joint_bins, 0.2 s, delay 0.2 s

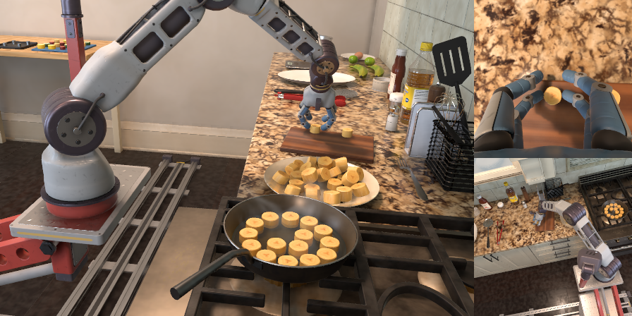R joints -32 43 82 36 42 13, 847 469 960, 4 49 -87, 100 -9 -1, 28, tips 18 -22 147, 18 22 147, -18 23 146, -18 -24 146. Torso joints 397. Base. Camera 742 -868 1398, -10 91 -40, 99 12 3

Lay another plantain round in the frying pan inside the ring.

128 125 126 125 132 132 50 128 128 128 128 129 129 128 130 128 128 128 128 128 128 128 128
